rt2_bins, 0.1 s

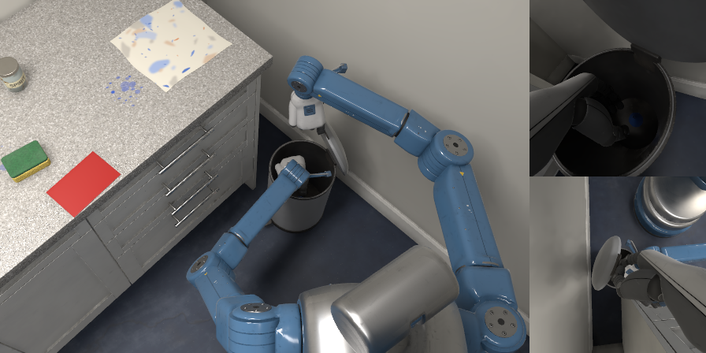R 846 65 646, 67 1 -74, -73 -19 -66, 0, tips 47 111 134, 41 156 172, 7 57 91, -14 53 83, -31 53 77. L 745 59 258, -16 -20 -97, -97 -12 19, 42, tips 22 -35 177, 33 -98 178, 9 -98 178, -14 -57 94, -31 -55 85. Camera -135 283 2102, 45 -4 -89, -2 -100 4

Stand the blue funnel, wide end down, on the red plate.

0 128 128 128 128 128 128 255 128 128 128 128 128 128 128 128 128 128 128 128 128 128 128 129 126 118 129 133 128 176 128 128 128 128 128 128 128 128 128 128 128 128 128 128 128
